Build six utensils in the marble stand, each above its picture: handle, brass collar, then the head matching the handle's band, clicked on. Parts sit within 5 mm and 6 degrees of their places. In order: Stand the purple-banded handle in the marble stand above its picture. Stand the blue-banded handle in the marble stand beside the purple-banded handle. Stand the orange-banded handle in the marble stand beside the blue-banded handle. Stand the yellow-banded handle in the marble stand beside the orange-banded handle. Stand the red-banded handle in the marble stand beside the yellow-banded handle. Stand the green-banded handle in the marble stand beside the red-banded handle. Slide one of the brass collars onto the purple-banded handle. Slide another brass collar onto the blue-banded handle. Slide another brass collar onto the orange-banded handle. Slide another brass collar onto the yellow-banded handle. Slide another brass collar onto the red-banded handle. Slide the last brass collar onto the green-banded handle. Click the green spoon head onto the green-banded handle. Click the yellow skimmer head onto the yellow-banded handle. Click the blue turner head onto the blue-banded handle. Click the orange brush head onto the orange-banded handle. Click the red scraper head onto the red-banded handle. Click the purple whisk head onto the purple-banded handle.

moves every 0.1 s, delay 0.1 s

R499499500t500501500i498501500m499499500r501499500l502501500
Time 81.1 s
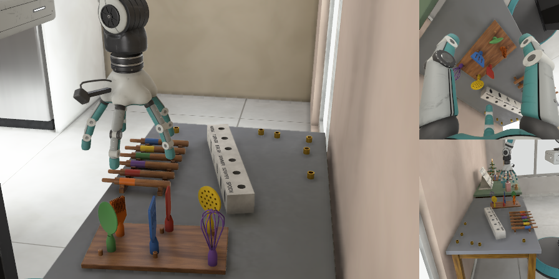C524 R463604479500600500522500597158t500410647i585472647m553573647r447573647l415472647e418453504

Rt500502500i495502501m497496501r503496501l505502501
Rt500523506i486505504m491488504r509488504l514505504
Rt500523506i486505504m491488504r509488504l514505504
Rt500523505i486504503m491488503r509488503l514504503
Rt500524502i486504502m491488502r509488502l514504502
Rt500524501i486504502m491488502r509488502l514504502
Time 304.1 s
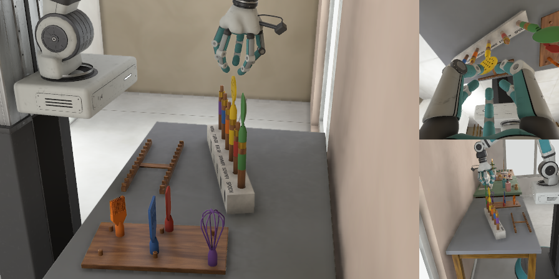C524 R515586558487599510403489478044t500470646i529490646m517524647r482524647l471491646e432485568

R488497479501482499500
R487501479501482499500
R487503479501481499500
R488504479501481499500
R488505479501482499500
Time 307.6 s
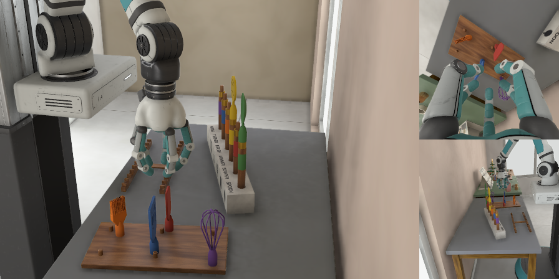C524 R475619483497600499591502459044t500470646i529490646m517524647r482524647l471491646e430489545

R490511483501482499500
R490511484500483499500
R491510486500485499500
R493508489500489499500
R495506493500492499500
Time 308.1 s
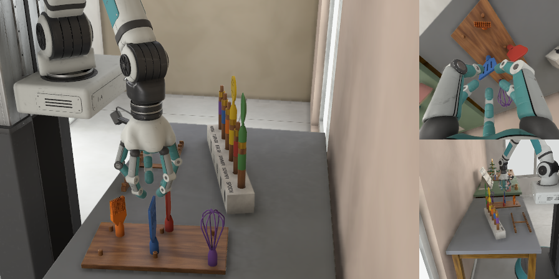C524 R471626474500600500599500489044t500470646i529490646m517524647r482524647l471491646e431492537

R497503497
R498500499500499500500
R499499500
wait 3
R500499502
R501499502
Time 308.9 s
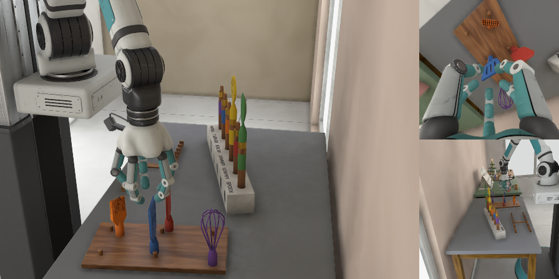C524 R470627472500600500600500494044t500470646i529490646m517524647r482524647l471491646e431493534

hold
hold
hold
R499509501
R499519501
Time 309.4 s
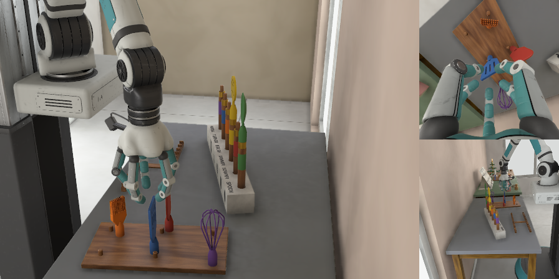C524 R470627473500600500600500494044t500470646i529490646m517524647r482524647l471491646e432493535

R499524501
R499524501
R499525501
R499525501
R500525501
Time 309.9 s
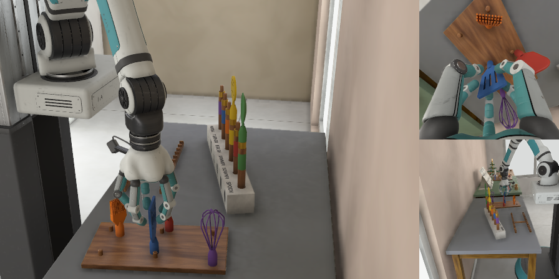C524 R470641473500600500600500494044t500470646i529490646m517524647r482524647l471491646e436498528

R501524500
R501520500
R501515501
R500508501
hold
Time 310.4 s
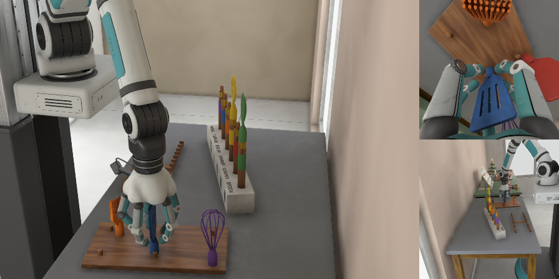C524 R471653473500600500600500494044t500470646i529490646m517524647r482524647l471491646e440505521

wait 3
Rt500502500i497501500m498497500r502497500l503501500
Rt500506500i494502500m496494500r504494500l506502500
Rt500509500i491503500m494492500r506492500l509503500
Rt500511501i489504500m493491500r507491500l511503500
Rt500511501i489504500m493490500r507490500l512503500
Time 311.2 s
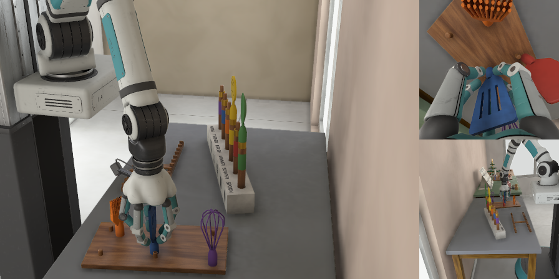C524 R471653473500600500600500494029t500478646i523492647m513518647r487518647l478493647e441505521

Rt500506500i490503500m496495500r503495500l506502500
Rt500505499i494502499m496495499r503495499l505502499
Ri497502498m497496498r503496498l504502498
Rt500506497i492504494m494491494r506491494l509504495
Rt500509494i486506491m491486490r510487490l515506491
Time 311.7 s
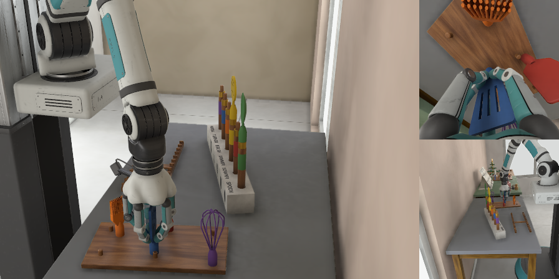C524 R471653473500600500600500494012t500488646i514494647m508512648r491512647l486494647e441505521

Rt500510494i485506490m490485489r510486489l516507490
Rt500503499i494504497m495493496r504493496l506504496
Rt500499501i499502499m498496498r502497499l502502499
Rm498496498
Rl503503498
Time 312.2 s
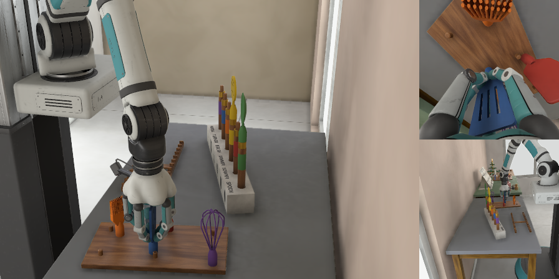C524 R471653473500600500600500494009t500489646i512494646m507511647r492511647l488494646e441505521

Rl503503498
R500494501
R500485501
R499472503
R499461507
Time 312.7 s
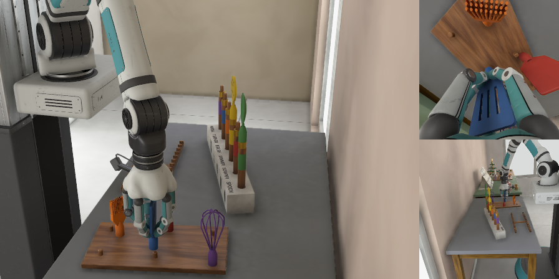C524 R471648473500600500600500494009t500489646i512494646m507511647r493511647l488494646e440504522

R498456516500499500500
R498457527500498500500
R498461537500498500500
R499467543500498500500
R500472547501498500500
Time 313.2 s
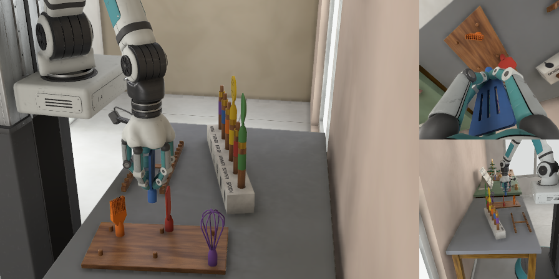C524 R470626487500600499600500496009t500489646i512494646m507511647r493511647l488494646e430490541

R500476549501498500500
R502480550501498500500
R503482551501498500500
R505484551501498500500
R508486551501498500500
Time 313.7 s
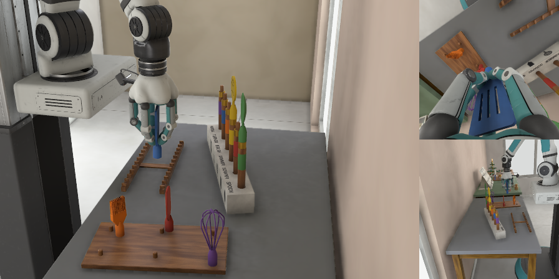C524 R471614514500600499600500500009t500489646i512494646m507511647r493511647l488494646e417483563

R510487551501498500500
R513488551501498500500
R515490551501498500500
R517491550501498500500
R520492549501498500500
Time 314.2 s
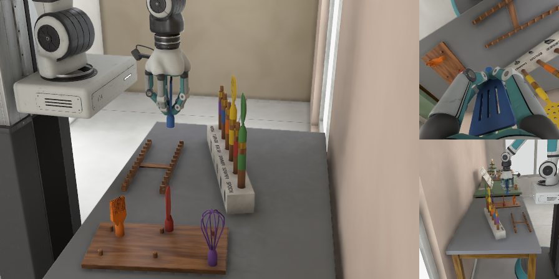C524 R477608543500600499600500504009t500489646i512494646m507511647r493511647l488494646e405482574

R522493549501498500500
R524494548502498500500
R527495547502498499500
R529495546501498499500
R530496545501498500500
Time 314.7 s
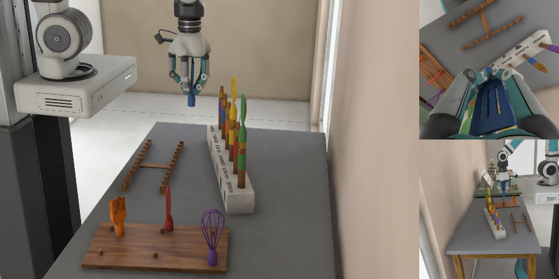C524 R489604570500600499600500507009t500489646i512494646m507511647r493511647l488494646e406482572

R531497543501498500500
R532498542501498500500
R530499537
R526500530501499499500
R519500523501499499500
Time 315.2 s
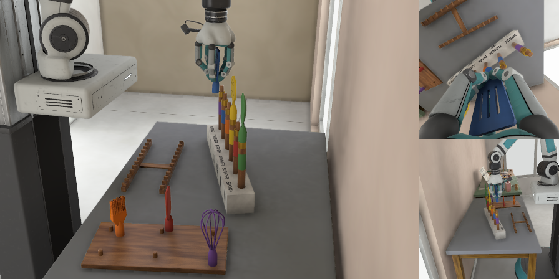C524 R505603592499600499599501510009t500489646i512494646m507511647r493511647l488494646e422483575

R513501516501499499500
R507501509
R502500503
hold
hold
hold
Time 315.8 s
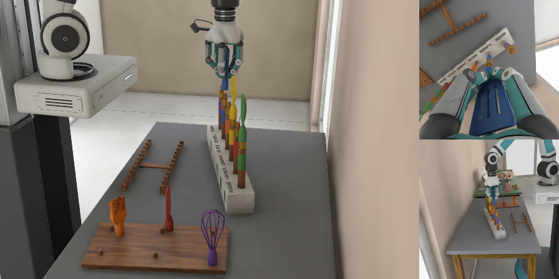C524 R511604599500600500599500512009t500489646i512494646m507511647r493511647l488494646e429484577

hold
R499499498
hold
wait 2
R498504500499500498500
R498508500499500495500
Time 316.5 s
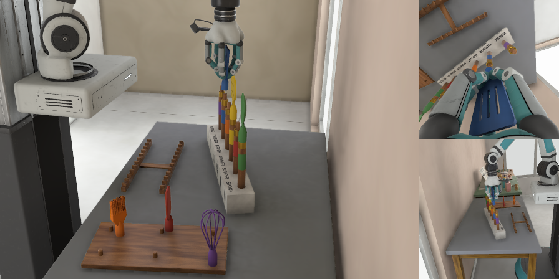C524 R511604599501600500599499512009t500489646i512494646m507511647r493511647l488494646e429484577

R498509500
R499508500
R499509500
R499509499
R499509499
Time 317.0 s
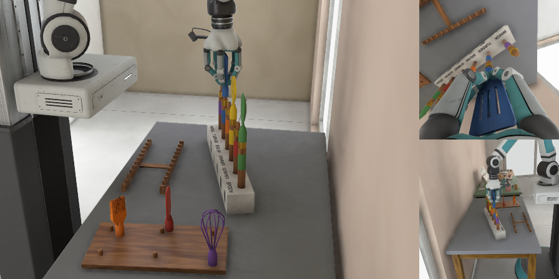C524 R510610599505600499599496512009t500489646i512494646m507511647r493511647l488494646e430484578

R499509499
R499509499
R499509499
hold
hold
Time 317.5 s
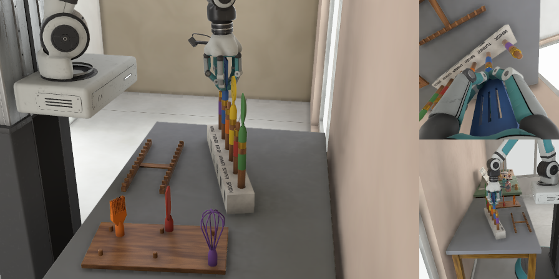C524 R511613599505600499599495512008t500489646i512493646m507510646r494511646l489494646e432485578

R498502499t500506497i491505495m494491494r505491495l509506495
R498499499t500510493i485508490m490485489r509485489l515508489
R499495499t500511493i484508489m489484488r510484488l516508489
R499493499
R499494499t500511493i483508488m489484487r511484487l517508488
Rt500507496i489506493m492488492r508488492l512506492
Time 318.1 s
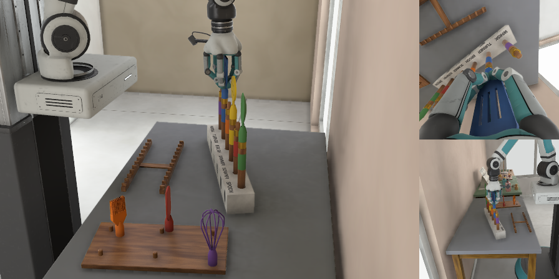C524 R510611599505600499599495512006t500490644i511494645m506509646r493510645l489494645e431485578

R499498500i488507492m491487491r508487491l513507491
Rt500509495i485508490m490485489r510486490l515507490
Rt500511494i483508489m489484487r511484488l517508488
Rt500511493i483509488m488483486r511483487l518508487
R499500499m489484487r511484487l517508488
R499503499i484508489r511484488
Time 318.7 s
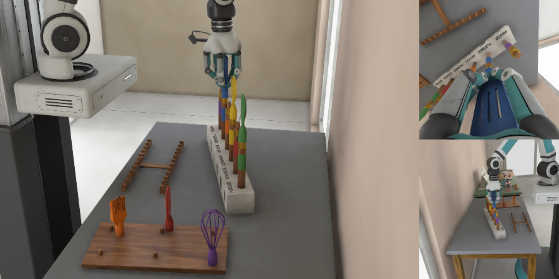C524 R510611599505600499599495512006t500491644i511494645m506509646r493510645l489494645e431485578

R499504499t500510494l516507489
Rm489485488r510485489
hold
Ri485508489
Rt500509494m490485488
Rt500505497i492504495m495492495r505492495l508504495
Rt500501500i500500501m499500500r500499500l501500500
Rt500499500i501500500m500501500r500501500l499500500
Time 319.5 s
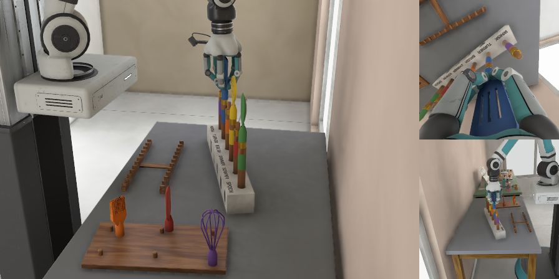C524 R510612599505600499599495512007t500490645i511493645m506510646r493511646l489494646e432485578

Rm500500499r500500499
Rt500500499i500500499m500500499r500500499l500500499
Rt500499499i501500499m501500499r499500499l499500499
Rt500496500i504499500m503503500r497503500l496499500
Rt500491501i508499501m507508500r494507500l492499501
Rt500487502i512498501m509510500r492509501l489498501
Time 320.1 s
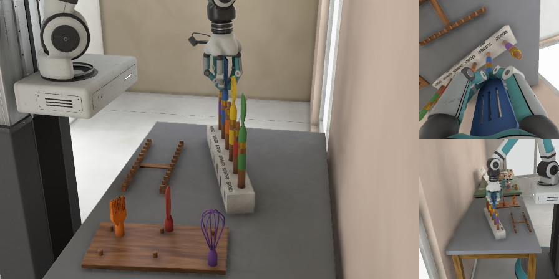C524 R510612599505600499599496512013t500487645i514492645m508513646r491513646l486493646e432485578

Rt500487501i512498500m508510500r492510500l488498500
Rt500491500i508499500r495506500l491498500
Rt500495500r498503500
Rm501501501r499501501
hold
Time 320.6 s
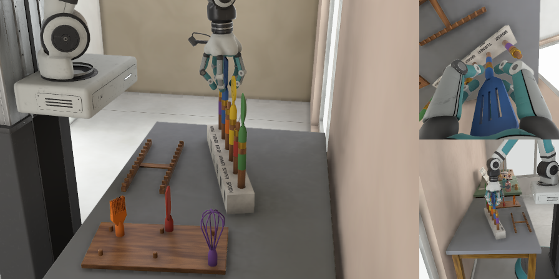C524 R510612599505600499599496512043t500471646i528491646m518524646r483524646l472491646e432485578

hold
hold
R497488499t500497500i503499500m501502500r499502500l498500500
R496475499
R497462499t500498500
R498455499
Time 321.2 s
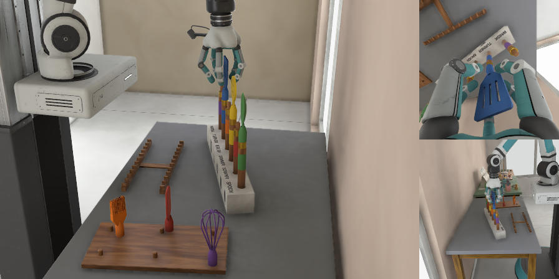C524 R510605599505600499599495512048t500467646i530490646m519526647r481526647l470490646e428484577

R498455498
R497461495
R491473484500502500500
R484484472500505500500
R478493462500508501500
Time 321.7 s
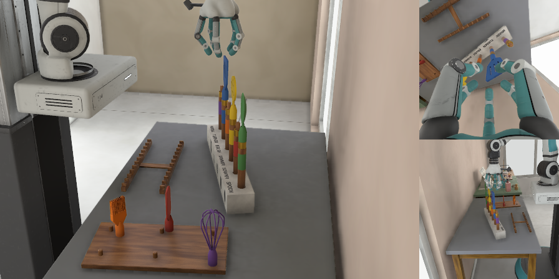C524 R507586594505600499599495509049t500467646i531490646m519526647r481526647l470490646e415482573

R475499457500510501500
R473503455500510501500
R473506454500510501500
R474509455500510500500
R475511455499510500500
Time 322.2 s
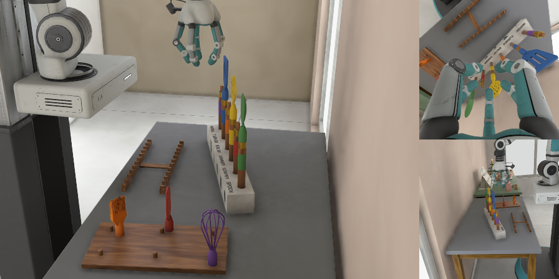C524 R493587570504600500600496491049t500467646i531490646m519526647r481526647l469490646e400482572

R475513455499510501500
R475515456500510501500
R476517457500510501500
R476519457499510501500
R476521457499510501500
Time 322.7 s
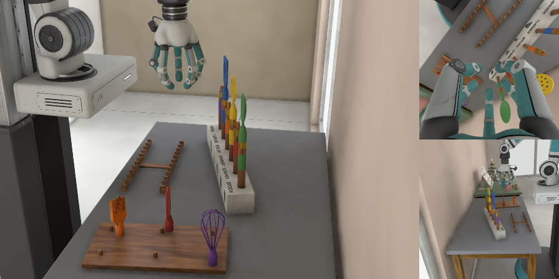C524 R480595546503600500596497472049t500467646i531490646m519526647r481526647l469490646e395483576

R476522458500510501500
R477523458500510501500
R477525459499510501500
R477526460499510500500
R478527460499510500500
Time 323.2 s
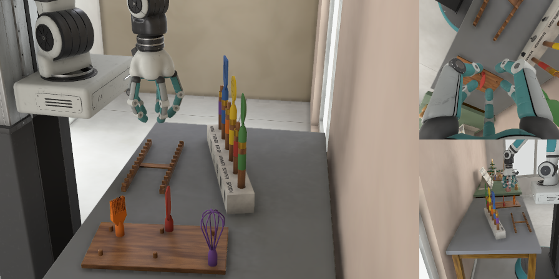C524 R468607524502600500589498454049t500467646i531490646m519526647r481526647l469490646e404482575

R478528460499510501500
R478529461500510501500
R479530462500510501500
R479530463499510501500
R481529466499509501500
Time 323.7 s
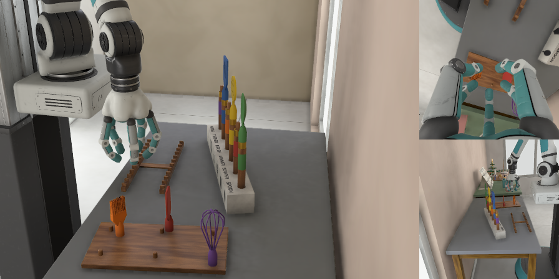C524 R456623503501600501579500438049t500467646i531490646m519526647r481526647l469490646e417483559

R483526470499508501500
R488520477499506500500
R492514486499504500500
R496507494
hold
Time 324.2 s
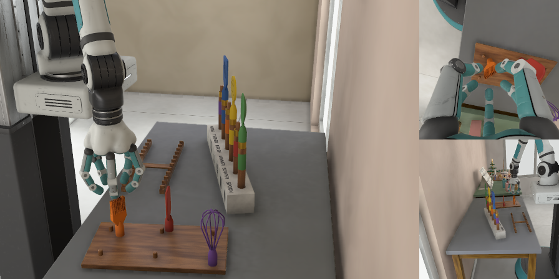C524 R449634490500600500571500429049t500467646i531490646m519526647r481526647l469490646e423488543

hold
hold
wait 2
R500500501
hold
hold
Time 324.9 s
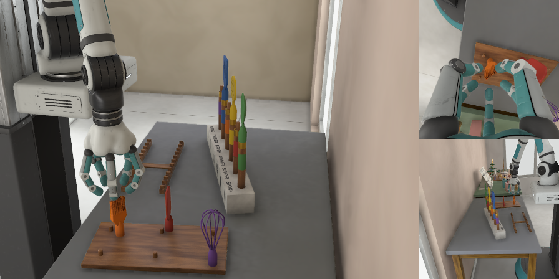C524 R449634490500600500571500429049t500467646i531490646m519526647r481526647l469490646e423488542

hold
R500510501
R500521501
R500527500500501500500
R500527500
R501523499500500500500
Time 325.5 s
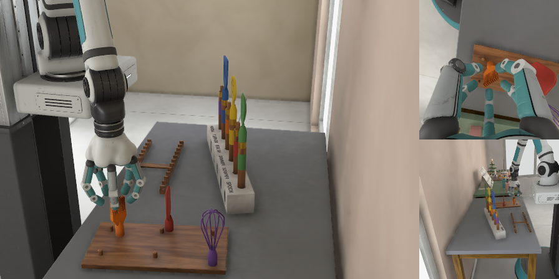C524 R450642490500600500570500429049t500467646i531490646m519526647r481526647l469490646e427491536

R502518499
R501510499
hold
R499499501
hold
